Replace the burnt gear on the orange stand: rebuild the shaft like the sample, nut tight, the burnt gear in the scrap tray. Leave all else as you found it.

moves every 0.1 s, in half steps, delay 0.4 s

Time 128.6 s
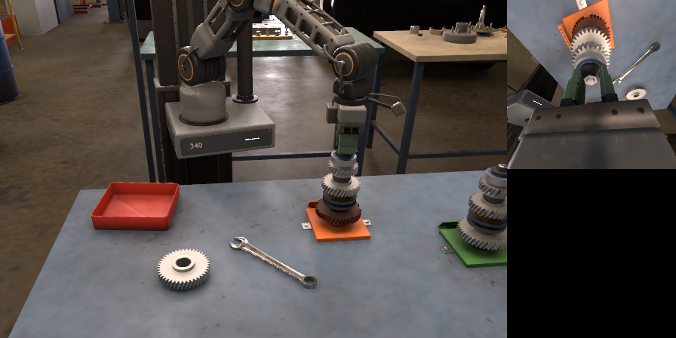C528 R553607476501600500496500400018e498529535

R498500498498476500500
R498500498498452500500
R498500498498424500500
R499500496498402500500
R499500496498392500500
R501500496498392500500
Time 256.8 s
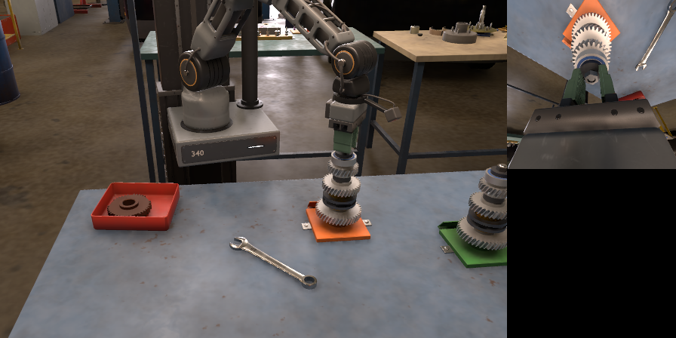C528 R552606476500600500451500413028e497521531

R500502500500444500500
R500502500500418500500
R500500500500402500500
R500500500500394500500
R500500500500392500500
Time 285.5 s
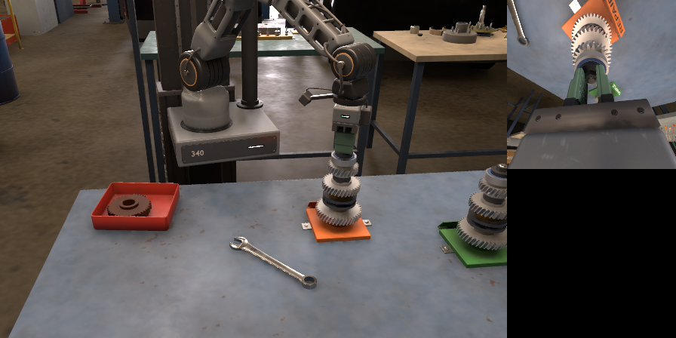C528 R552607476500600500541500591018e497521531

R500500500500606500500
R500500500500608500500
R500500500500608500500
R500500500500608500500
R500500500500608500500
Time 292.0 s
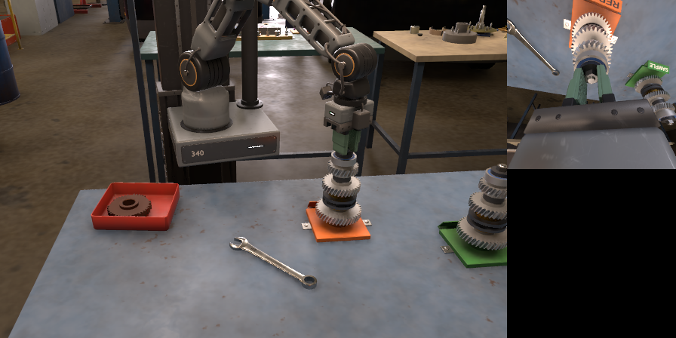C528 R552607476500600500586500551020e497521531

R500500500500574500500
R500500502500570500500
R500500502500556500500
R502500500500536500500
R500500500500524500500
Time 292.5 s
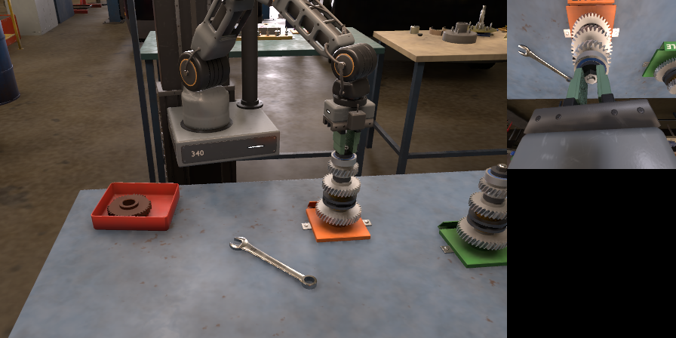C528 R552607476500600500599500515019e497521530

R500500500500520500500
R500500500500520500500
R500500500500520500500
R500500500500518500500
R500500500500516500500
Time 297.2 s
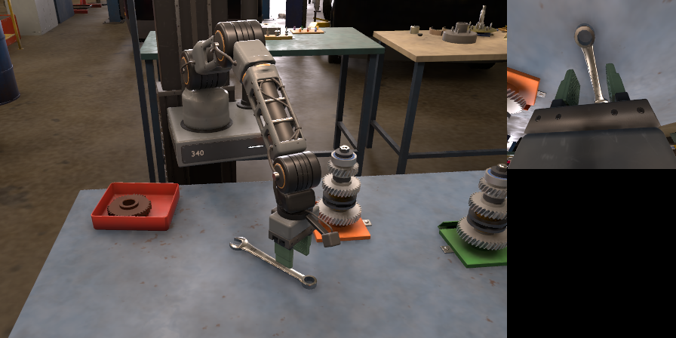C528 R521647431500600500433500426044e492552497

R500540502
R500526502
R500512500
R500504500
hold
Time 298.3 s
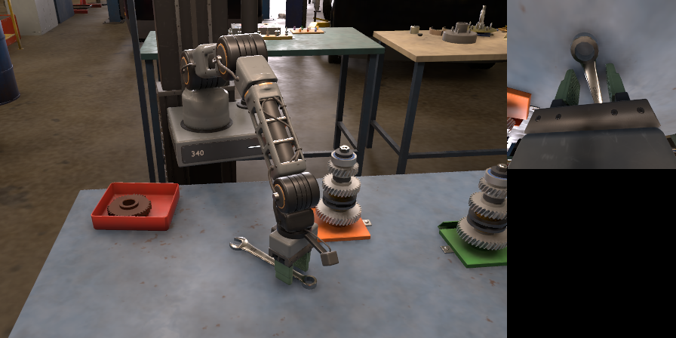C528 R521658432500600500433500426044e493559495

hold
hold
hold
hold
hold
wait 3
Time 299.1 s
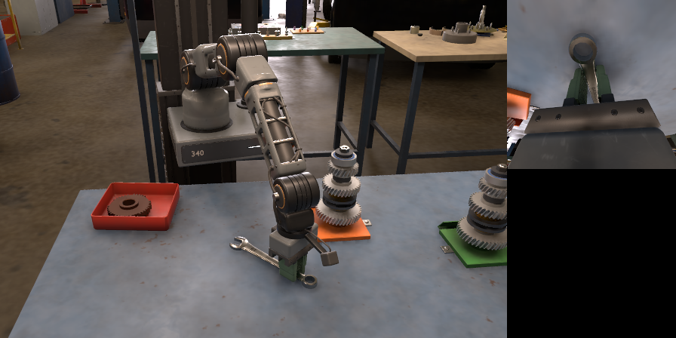C528 R521658432500600500433500426018e493559495

hold
R498488500
R498476502500498500500
R499472506500492500500
R499474512500484500500
R498470522502470500500
R497464532502456500500
R495458544500442502500
R495452552500430502500
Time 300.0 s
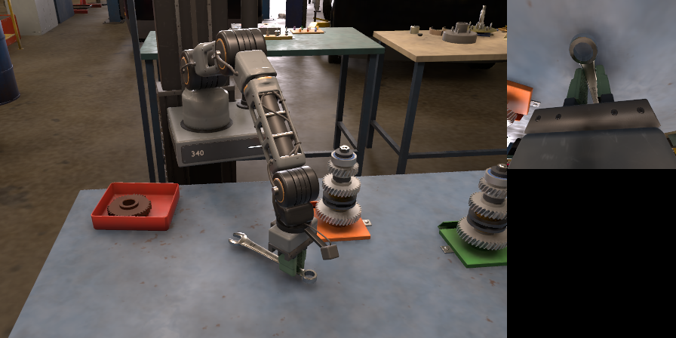C528 R521654432501600500436500423018e492554497

R494448558500422500500
R492448559502418500500
R492450559502416500500
R494450562502414500500
R494450562500414500500
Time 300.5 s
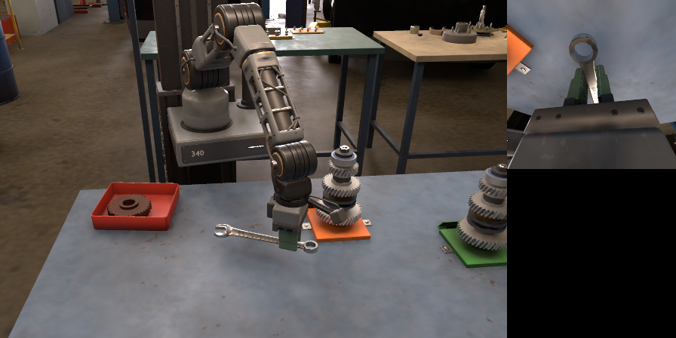C528 R520644442500600499475499403018e491542503

R492450561500414502500
R492450561500416502500
R494448562502414500500
R494448562502414500500
R492450559500416500500
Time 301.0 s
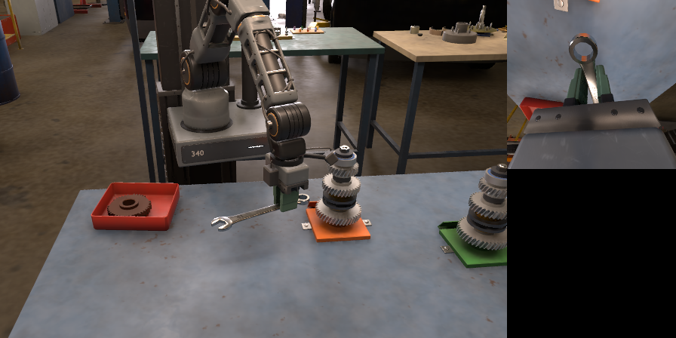C528 R518629460501600499558499419018e487523519

R492450559500414500500
R494450562500414502500
R494454560500416502500
R494456560502414500500
R492460557502420500500
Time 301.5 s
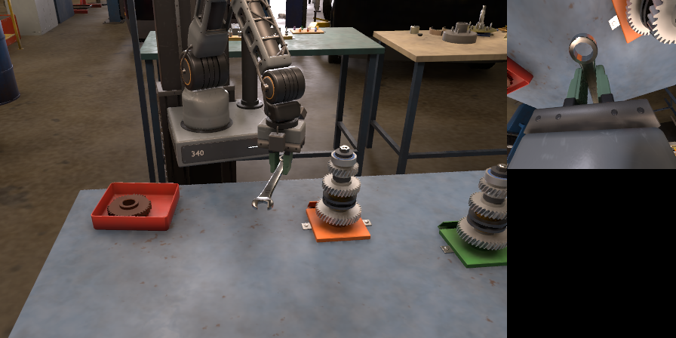C528 R516615476501600500599499486018e480512536

R494468554500426500500
R495480544500436500500
R497492534500450500500
R498508522500468500500
R499518512500482500500
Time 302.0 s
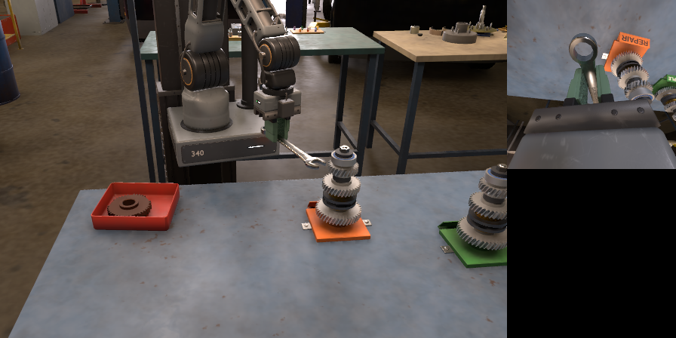C528 R514604492500600500581500559018e472507552

R499522506
R500520500
R500512500
hold
hold
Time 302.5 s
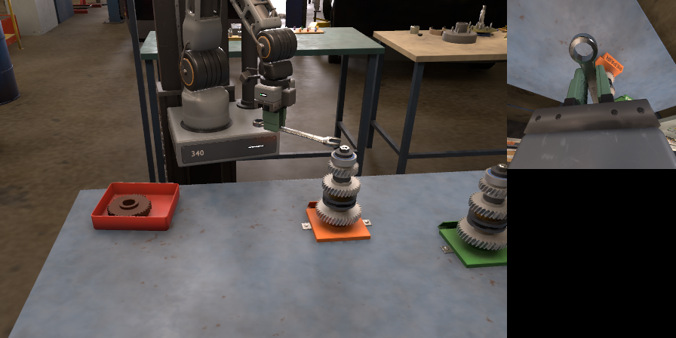C528 R513604499500600500556500583018e470506555

hold
R502500498
R506502497
R508502497
R506500497
R506498497
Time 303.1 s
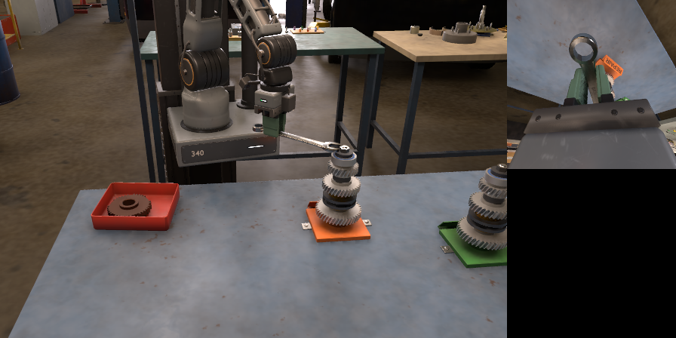C528 R513607499500600500556500583018e471507554

R508498497
R508500499
R506500499500498498500
R506498499
R506498499
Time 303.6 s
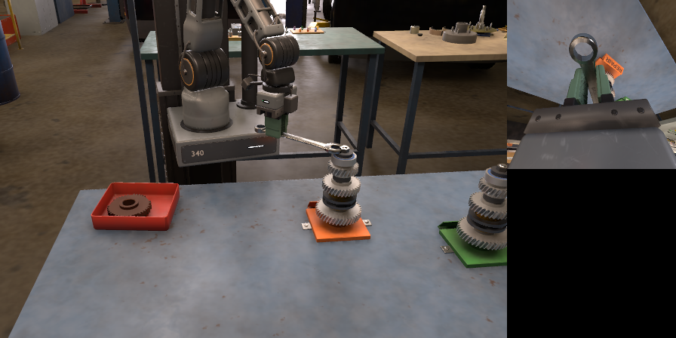C528 R515607499500600500556500583018e473507552

R504500500
R502500500
hold
hold
R504500500
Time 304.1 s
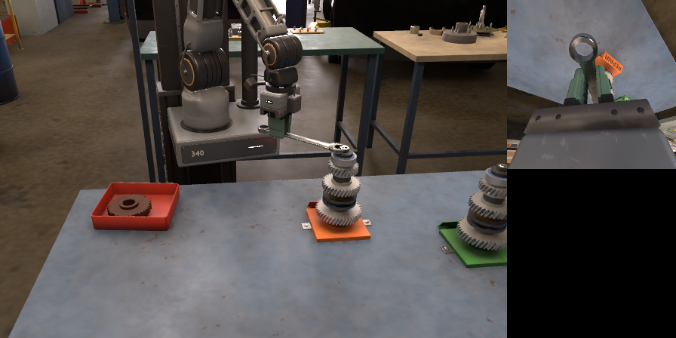C528 R517607498501600500556500583018e473507552

R508500499
R508500499
R508498499
R509498507500504500500
R516498518500514500500
R523498531500524500500
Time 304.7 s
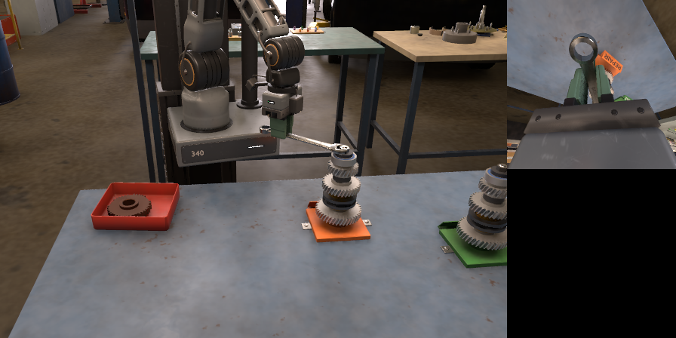C528 R518607498500600500557500582018e474507551

R532500538500532498500
R540500542500538498500
R542500539500538498500
R547500535500538498500
R551498533500540498500
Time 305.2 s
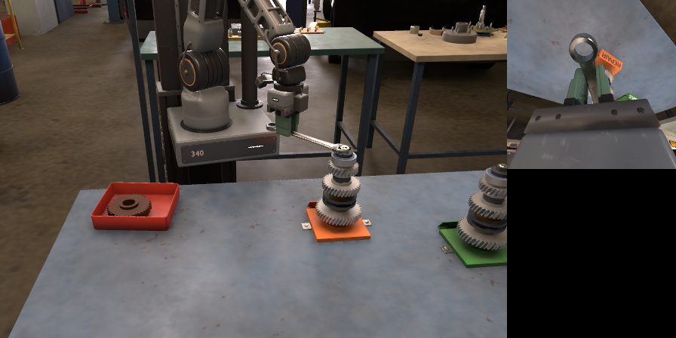C528 R522607502500600500567500574018e474507552

R553498530500540498500
R554498524500538498500
R554498520500538498500
R559498516500540498500
R563498513500542498500
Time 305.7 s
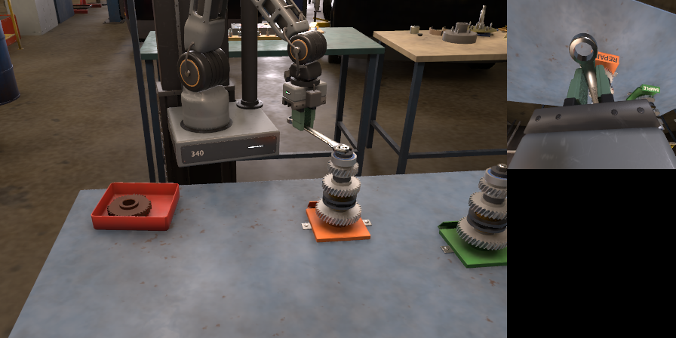C528 R534607512500600500591500542018e478508553

R561498508500540498500
R566498505500542498500
R566498499500542498500
R567496495500542498500
R567496489500542498500
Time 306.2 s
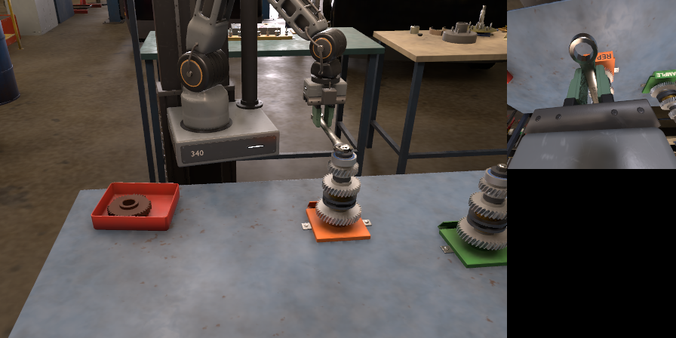C528 R547607516500600500600500509018e486510551

R568496485500542498500
R567496479500542498500
R565496475500542498500
R565498471498542498500
R564498464498542498500
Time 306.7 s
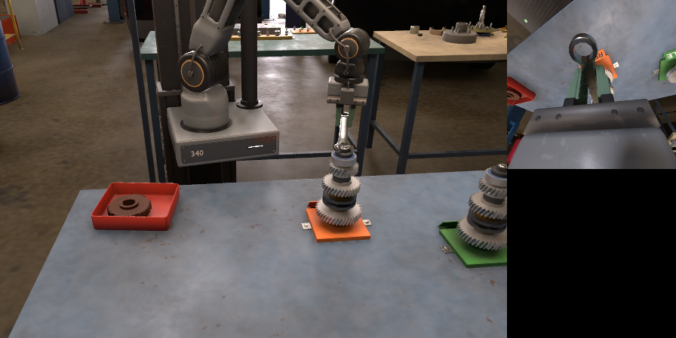C528 R560607515499600500597501477018e494513548

R558496462498540496500
R550496463498534496500
R540496468498526496500
hold
R520496482498508496500
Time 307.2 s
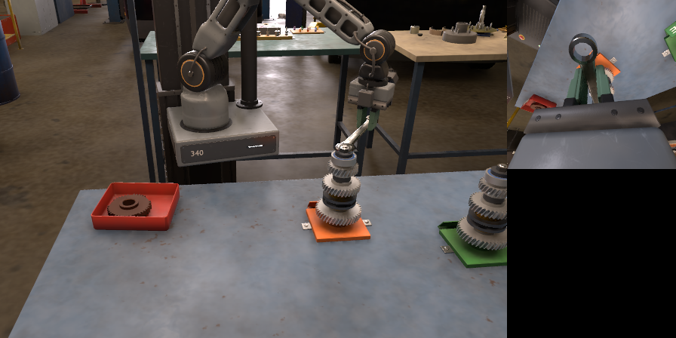C528 R574607510499600501581501442018e506521543

hold
hold
hold
R520498482496508496500
R524498478496512496500
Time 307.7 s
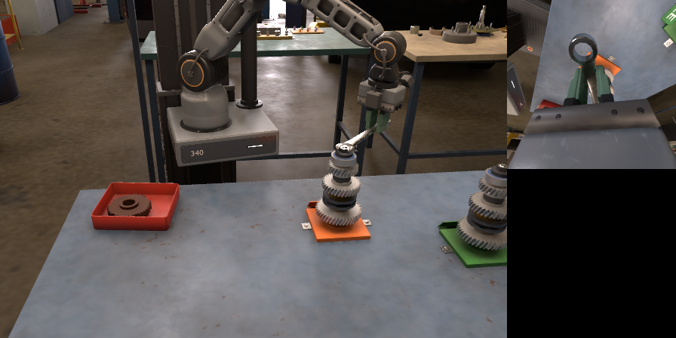C528 R577607507499600501575502434018e508523541

R525498474496514496500
R525496474496514496500
R525496474496514496500
R525496474496514496500
R523496474496514496500
R521496474496512496500
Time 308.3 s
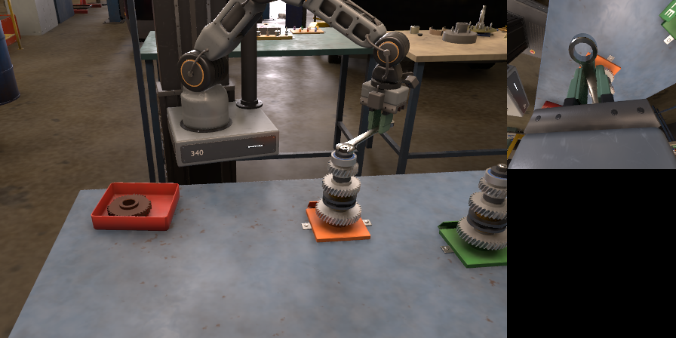C528 R579607506499600501571502430018e510525540

R523496472496514496500
R523496472496514496500
R527496469496518496500
R504504496500498500500
hold
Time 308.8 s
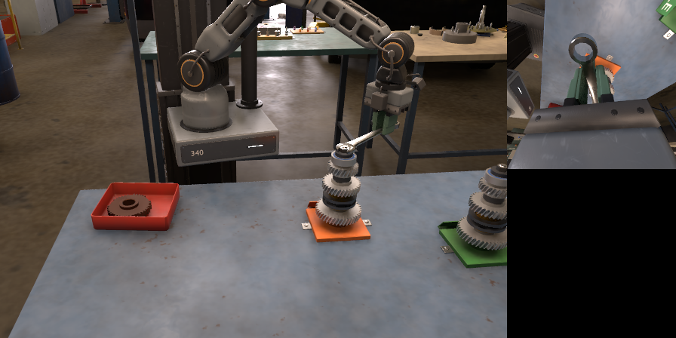C528 R581607504499600501566502425018e511527539

hold
hold
hold
R505500494
R504500496500498496500
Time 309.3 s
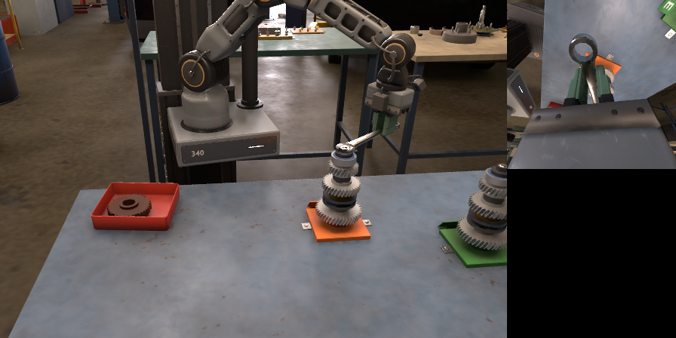C528 R581608504497600501567503426018e511526539

R502500502499494494500
R502502504497492494500
R497500510499490494500
R501500512
R504500517500494496500
R508500519
R512500519
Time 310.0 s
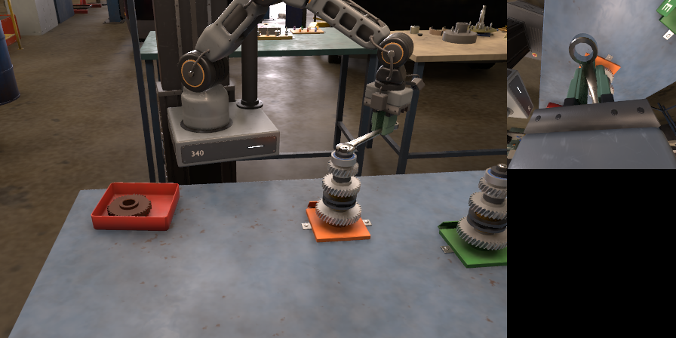C528 R580608505499600500568501427018e510525540

R510492517
R507476511
R503462508
R503460506500502502500
R496464500500506502500
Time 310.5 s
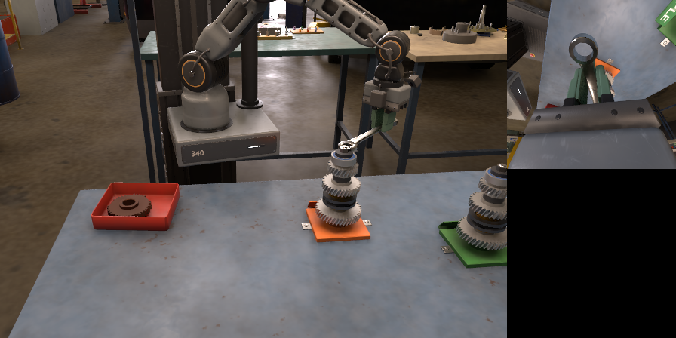C528 R582607510501600499571499429018e510524543

R484472482500514500500
R468484460500524500500
R456492443500532500500
R447496430500538500500
R440502423500542502500
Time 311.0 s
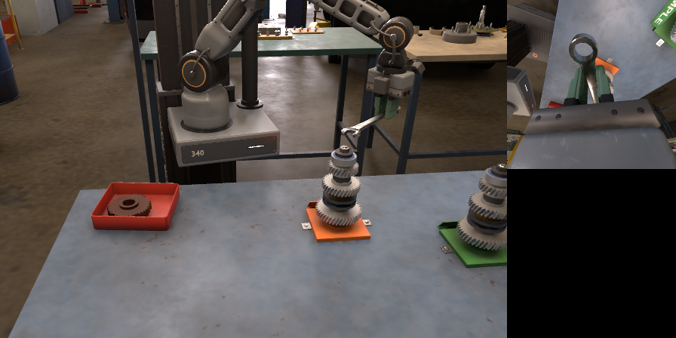C528 R582598511501600500569499427018e507522544

R436506421500544502500
R436504419500544500500
R436504419500544500500
R436508419500544502500
R436510419500544502500
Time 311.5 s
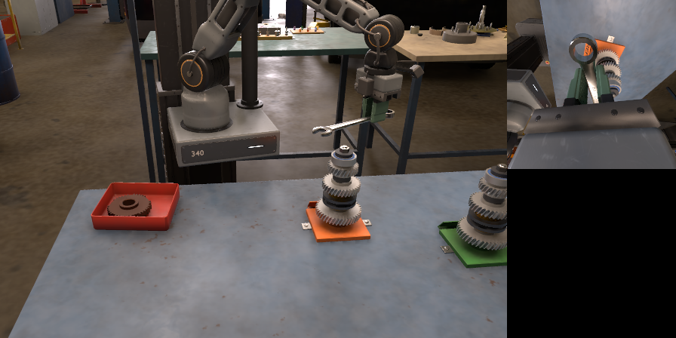C528 R569597494500600500541500409018e501520537

R436508419498544502500
R436506423498542500500
R436506419500544500500
R438508419500544500500
R436516419500544502500
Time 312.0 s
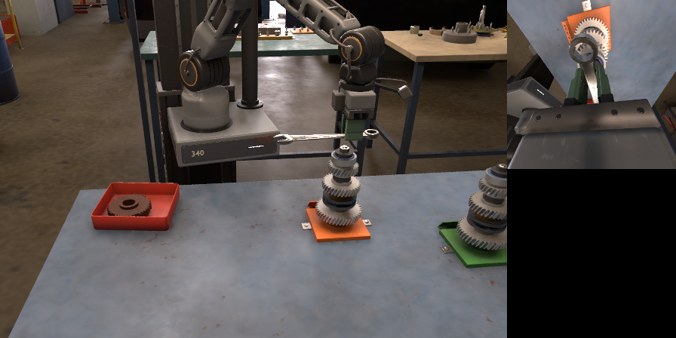C528 R553599474501600501505501400018e496521530

R441526426500540502500
R445540430500538500500
R452558437498534500500
R459574448498528500500
R468588460500522502500
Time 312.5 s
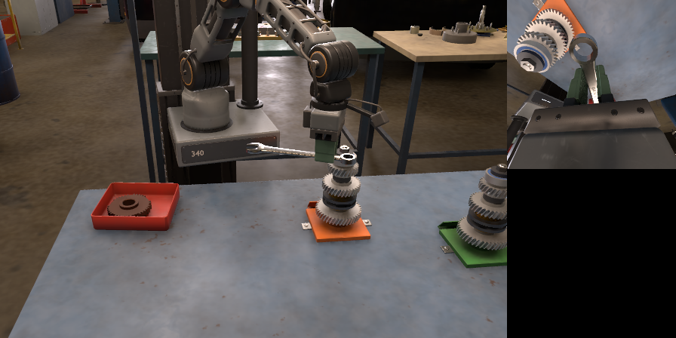C528 R535602450500600500461501408018e491527517

R477596471500516502500
R484598476500512500500
R489596485498508500500
R495594491498504500500
R496588496500502500500
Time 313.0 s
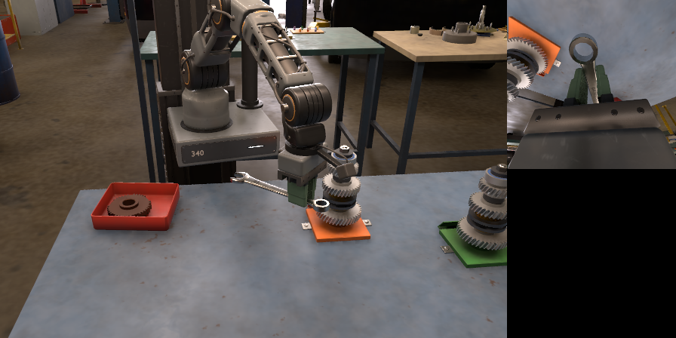C528 R524619436500600500439501421018e490536507

R498576496500502500500
R498552498
R500530500
R500512502
hold
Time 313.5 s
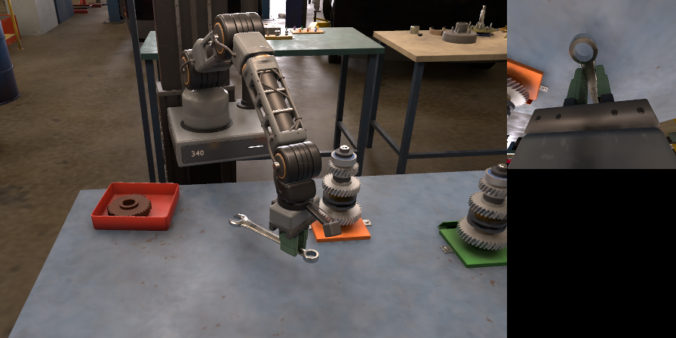C528 R521645432500600500433500426018e492550499

hold
hold
R500506498502500500500
R498512496
R498518498
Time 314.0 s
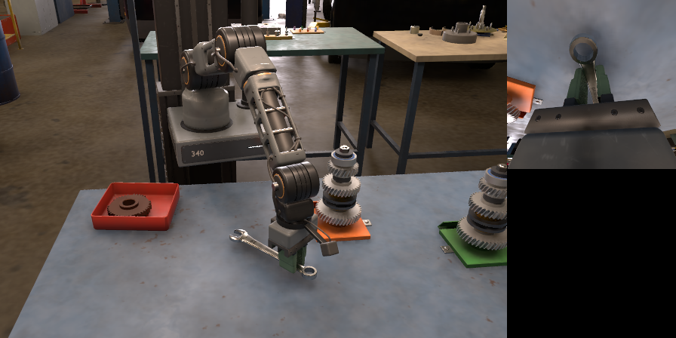C528 R521653432501600500433500426018e492555497

R500518500
R500516500
R500514500
hold
hold
hold
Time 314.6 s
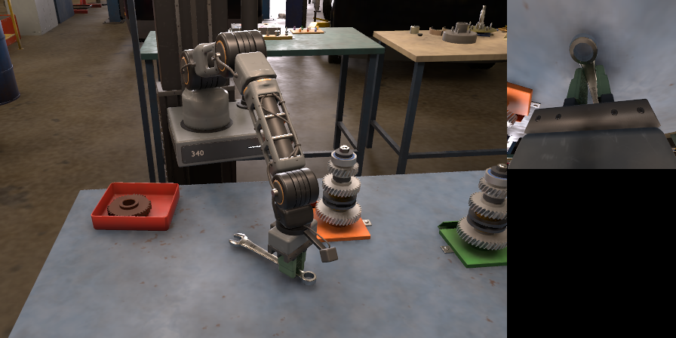C528 R521656432501600500433501426018e492558496

R500502500500500500524
hold
hold
hold
hold
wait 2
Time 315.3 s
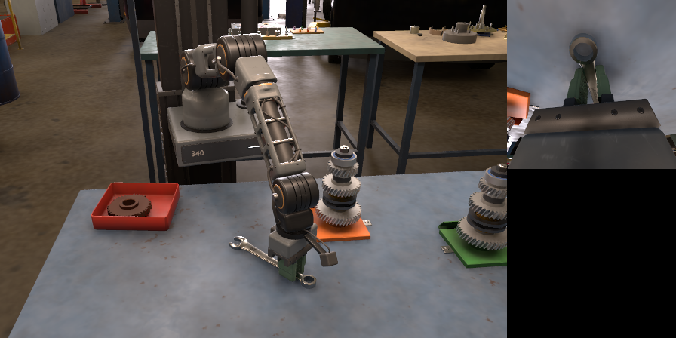C528 R521658432500600501433501426018e493559495

hold
R500498500
R500490500
R500478500
R500462500
R498450504
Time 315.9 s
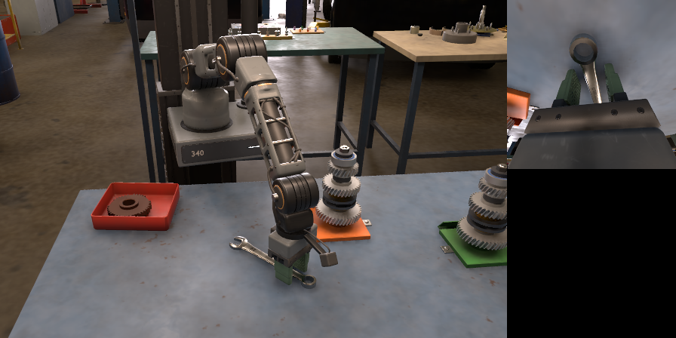C528 R521658432500600501433501426042e493559495

R494438516
R489436525
R487442533
R484456535
R487468527
